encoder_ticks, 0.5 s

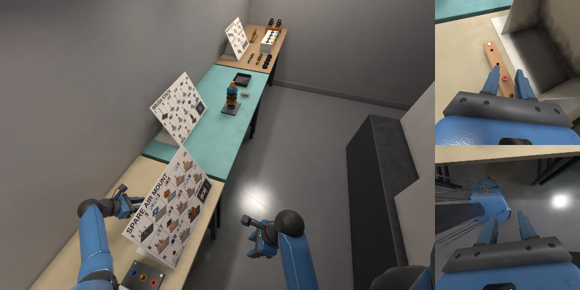R joints 1 -22 131 19 -106 113, 303 -152 1013, 5 30 -95, 95 -31 -5, 44. L joints 27 16 63 46 -78 85, 557 278 912, 38 -60 -70, -85 -52 -1, 34. Torso joints 841. Base. Camera 109 -8 1765, 67 -7 -74, -11 -99 0
2060,1798,3543,2259,844,3334,44,2350,2227,2769,2575,1155,3013,34,841,0,0,2048

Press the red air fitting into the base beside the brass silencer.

2060,1799,3542,2259,843,3334,44,2344,2239,2721,2587,1189,3007,34,841,0,0,2048
